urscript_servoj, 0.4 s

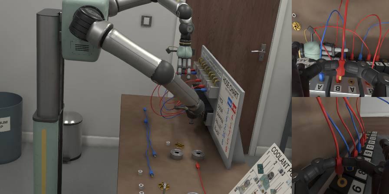R joints 66 16 -112 60 -3 28 60, 604 112 81, 8 87 -48, -1 49 87, 8, tips 0 -16 129, 23 78 145, 0 9 129, -23 84 143. L joints 110 30 -112 103 -72 14 70, 537 135 285, 3 -6 -100, 3 100 -6, 7, tips 0 15 128, 23 -79 145, 0 -9 130, -23 -78 145. Torso joints 891. Base. Camera 236 -1722 818, 6 94 -34, 100 -3 9
servoj([1.1573, 0.2718, -1.9502, 1.0546, -0.0473, 0.4898, 1.0460]) # right
rq_move(240) # right
set_thumb([0.000, -0.016, 0.129]) # right
set_index([0.023, 0.078, 0.145]) # right
set_middle([0.000, 0.009, 0.129]) # right
set_ring([-0.023, 0.084, 0.143]) # right
servoj([1.9254, 0.5296, -1.9467, 1.7891, -1.2528, 0.2440, 1.2201]) # left
rq_move(241) # left
set_thumb([0.000, 0.015, 0.128]) # left
set_index([0.023, -0.079, 0.145]) # left
set_middle([0.000, -0.009, 0.130]) # left
set_ring([-0.023, -0.078, 0.145]) # left
set_torso([0.891])
set_base([0.000, 0.000, 0.0000])

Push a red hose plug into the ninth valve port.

servoj([1.1583, 0.2421, -1.9419, 0.9854, -0.0590, 0.5321, 1.0497]) # right
rq_move(255) # right
set_thumb([0.000, 0.002, 0.118]) # right
set_middle([0.000, -0.016, 0.111]) # right
set_ring([-0.023, 0.089, 0.140]) # right
rq_move(255) # left
set_thumb([0.000, 0.001, 0.119]) # left
set_middle([0.000, 0.014, 0.111]) # left
